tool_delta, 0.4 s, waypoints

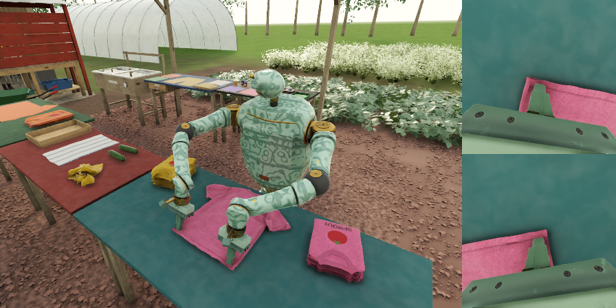R -238 769 764, -16 97 -20, -81 0 59, 0. L -19 769 595, -17 96 -20, -81 -2 59, 0. Base. Camera 786, -1 48 88, 100 2 0

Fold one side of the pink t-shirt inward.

R508501463500499500515 L510501463500500501515 B500500500
